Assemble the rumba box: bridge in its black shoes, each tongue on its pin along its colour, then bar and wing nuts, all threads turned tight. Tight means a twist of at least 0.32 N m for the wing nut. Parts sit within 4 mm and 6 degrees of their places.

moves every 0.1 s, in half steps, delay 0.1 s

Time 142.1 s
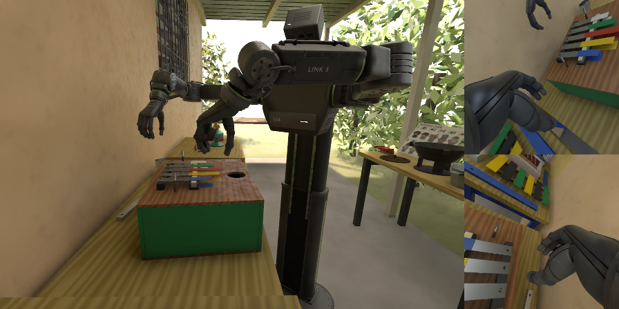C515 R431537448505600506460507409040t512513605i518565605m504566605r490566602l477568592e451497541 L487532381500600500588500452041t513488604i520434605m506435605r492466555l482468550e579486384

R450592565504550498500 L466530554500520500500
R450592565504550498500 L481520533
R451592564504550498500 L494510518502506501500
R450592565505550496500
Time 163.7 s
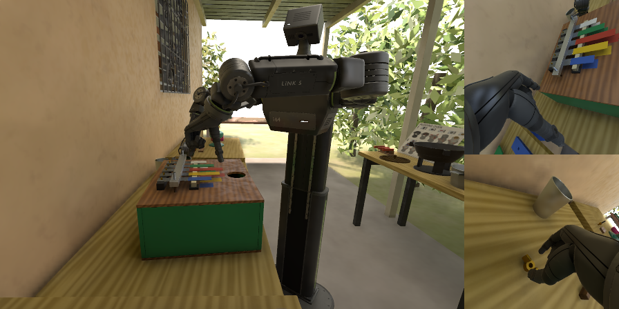C515 R426613555500600500445500583020t513516604i513562605m505537563r492534555l482533550e461503563 L482537388500600500583500445061t513511603i513413604m505463562r492466555l482468550e573489386

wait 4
R500498500
hold
hold
R503498499
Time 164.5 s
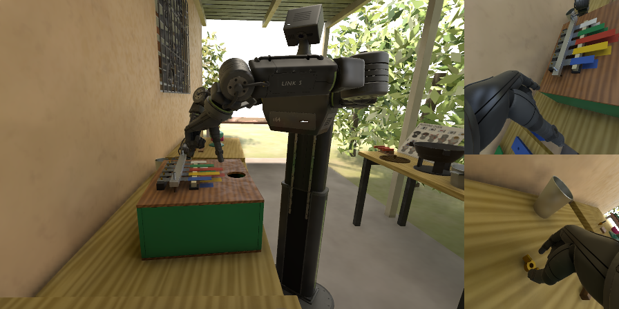C515 R426613555500600500445500583020t513516604i513562605m505537563r492534555l482533550e461504563 L482537388500600500583500445061t513511603i513413604m505463562r492466555l482468550e573489386

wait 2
R507504500
R509510501
R509520501
R506528501e490522478
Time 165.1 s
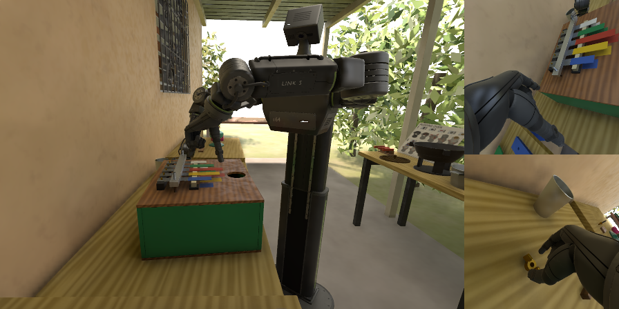C515 R426614555500600500445500583020t513516604i513562605m505537563r492534555l482533550e461504562 L482537388500600500583500445061t513511603i513413604m505463562r492466555l482468550e573489386

R504530500e492522482
R504526500
hold
hold
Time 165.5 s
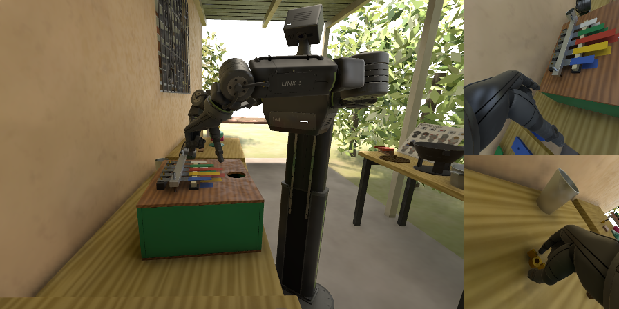C515 R427619555500600500445500583020t513516604i513562605m505537563r492534555l482533550e460507560 L482537388500600500583500445061t513511603i513413604m505463562r492466555l482468550e573489386

hold
Rt500503500i500498500
Rt500505500i500495500
Rt500505500
Rt500505500i500495500
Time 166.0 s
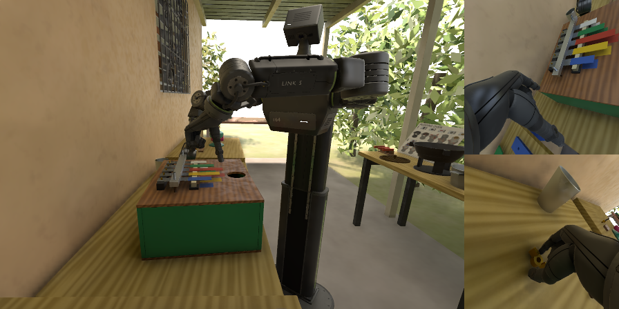C515 R427620555500600500445500583015t513520604i513559605m505537563r492534555l482533550e459508559 L482537388500600500583500445061t513511603i513413604m505463562r492466555l482468550e573489386

Rt500504500i500495500
Rt500504500i500495500
Rt500504500i500495500
Rt500504500i500495500
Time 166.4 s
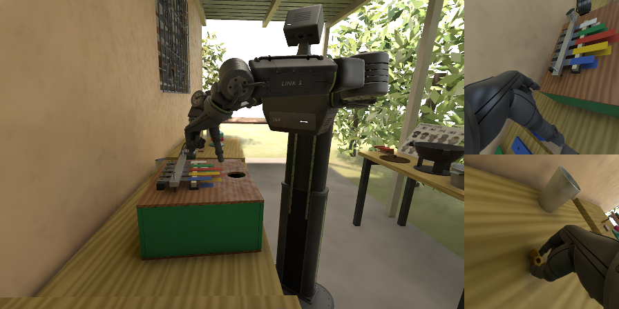C515 R427620555500600500445500583008t513524605i513554606m505537563r492534555l482533550e459508559 L482537388500600500583500445061t513511603i513413604m505463562r492466555l482468550e573489386

Rt500503499i500496499m500500499l500500499
Rt500509497i501491497m500500498r499500498l500500498
Rt501514495i502486495m500500497
Rr500500497l501500498
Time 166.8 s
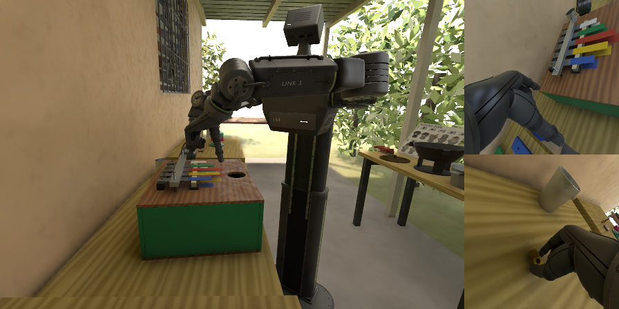C515 R427620555500600500445500583007t513525605i513552606m505537562r492534555l482533550e460508559 L482537388500600500583500445061t513511603i513413604m505463562r492466555l482468550e573489386

Rt501515496i502486495m500500497l501501498
Rr500500498
Rm500500497r500500498l500500498
R502490501
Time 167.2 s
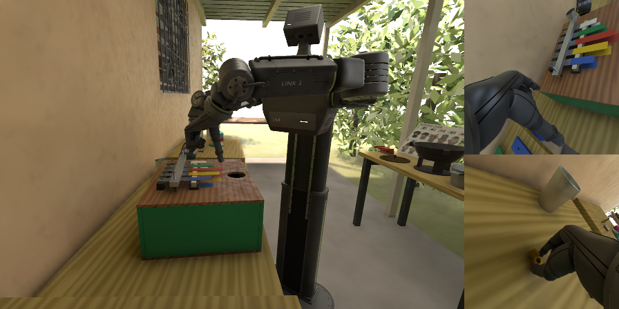C515 R427620555500600500445500583006t513526604i513552605m505537558r492534552l483534547e459508559 L482537388500600500583500445061t513511603i513413604m505463562r492466555l482468550e573489386

R502480501m500500497r500500498l500500498
R502466501
R503458499m500500498r500500498l500501498
R504458500m500500498r500501498
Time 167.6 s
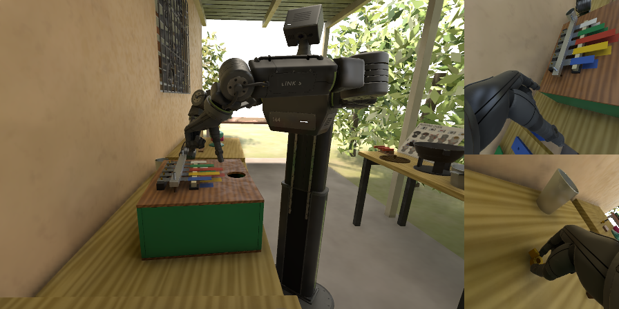C515 R427616555500600500445500583006t513526605i513552605m505537555r492534550l482534545e461505562 L482537388500600500583500445061t513511603i513413604m505463562r492466555l482468550e573489386

R502464501
R503476499
Rm500501499r500501499l500501499
hold
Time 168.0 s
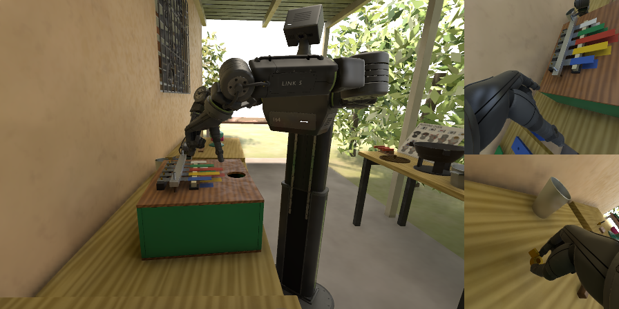C515 R427611555500600500445500583006t513526605i513552605m505537554r492535548l482534544e463502565 L482536388500600500583500445061t513511603i513413604m505463562r492466555l482468550e573489386

hold
hold
R505490496499498502500
R504478489499494502500
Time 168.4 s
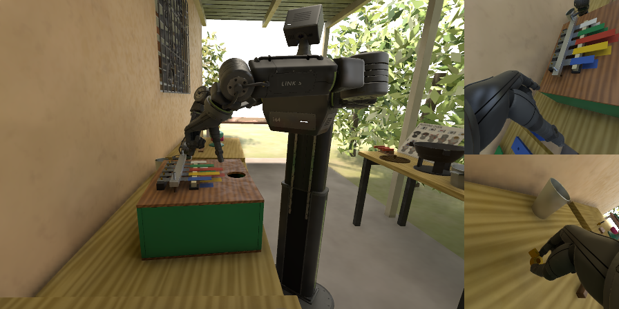C515 R427611555500600500445500583006t513526605i513552605m505538553r492535547l482535543e463502565 L482537388500600500583500445061t513511603i513413604m505463562r492466555l482468550e573489386

R508458475500486500500
R512440460500478500500
R514418445500470500500
R516400433500464500500
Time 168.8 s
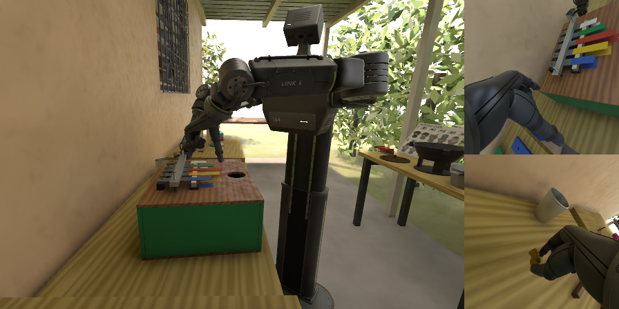C515 R428603549500600500436500577006t513526605i513552605m505538553r492535547l482535543e466498569 L482537388500600500583500445061t513511603i513413604m505463562r492466555l482468550e573489386

R517388424500458500500
R519382421500456500500
R519380421500456500500
R519380421500456500500e536474530
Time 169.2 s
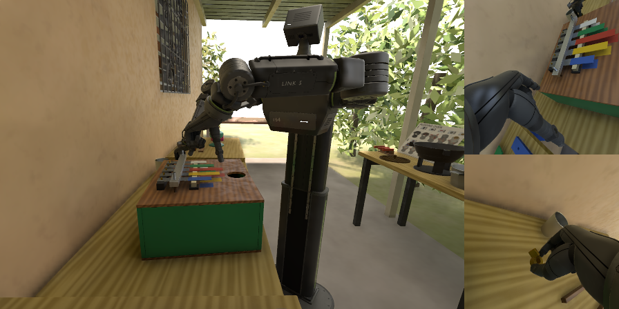C515 R430584537500600500420500560006t513526605i513552605m505538553r492535547l482535543e472492576 L482537388500600500583500445061t513511603i513413604m505463562r492466555l482468550e573489387

R520380419500454500500e533482527
R518378418499454502500e527480521
R520378419499454502500e517468507
R520380419500454500500e506458497
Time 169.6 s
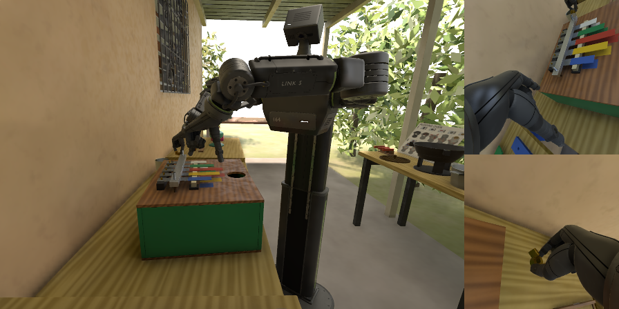C515 R433565524499600500408499539006t513526605i513552605m505538553r492535547l482535543e477488580 L482537388500600500583500445061t513511603i513413604m505463562r492466555l482468550e573489387

R520392414500452500500e495454485
R521406410498452499500e488458481
R522424408498450499500e480468474
R523442407498450499500e472488472
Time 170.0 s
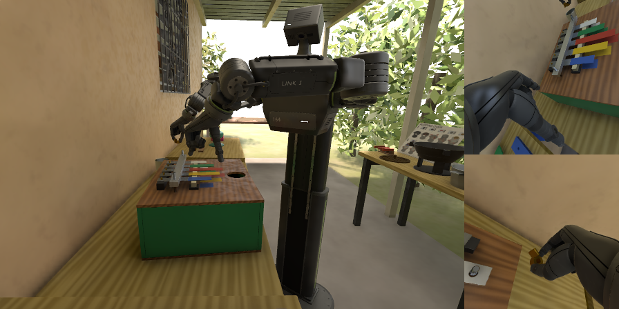C515 R436549510500600500401499513006t513526605i513552605m505538553r492535547l482535543e476481577 L482537388500600500583500445061t513511603i513413604m505463562r492466555l482468550e573489387

R522462408500450500500
R522474408500450500500
R522486408498448499500
R523494409498448499500
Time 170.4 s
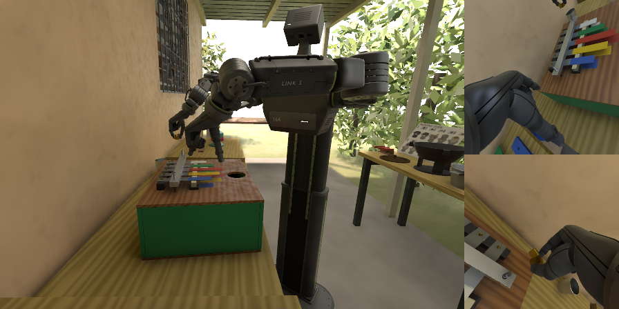C515 R439544495500600501401500484006t513526605i513552605m505538553r492535547l482535543e470484572 L482537388500600500583500445061t513511603i513413604m505463562r492466555l482468550e573489387

R523500409498450499500
R522504408499450502500
R521506410499450502500
R522506408499450502500
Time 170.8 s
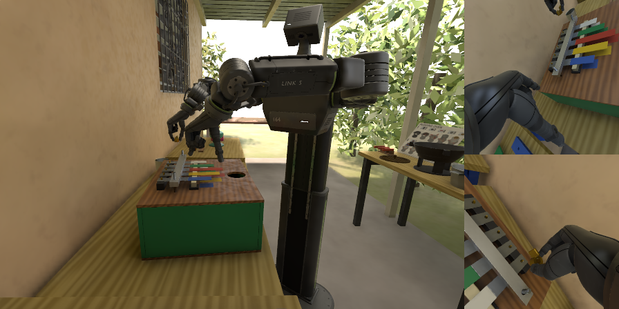C515 R442544480500600501410500457006t513526605i513552605m505538553r492535547l482535543e463492566 L482537388500600500583500445061t513511603i513413604m505463562r492466555l482468550e573489387

R522504411498450499500
R523504409498450499500
R521504410498450499500
R522504408499450502500
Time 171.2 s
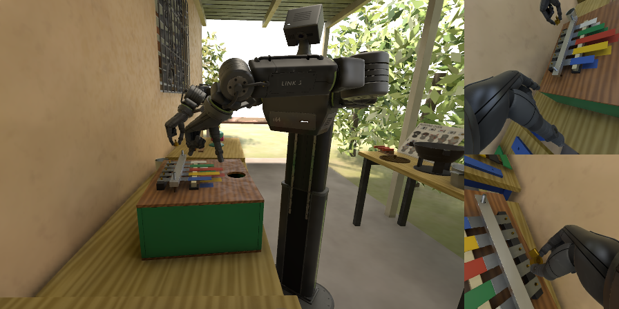C515 R444545467500600501423501436006t513526605i513552605m505538553r492535547l482535543e458499559 L482537388500600500583500445061t513511603i513413604m505463562r492466555l482468550e573489386

R522504408499450502500
R523504409499450502500
R522506411498450499500
R522504411498450499500
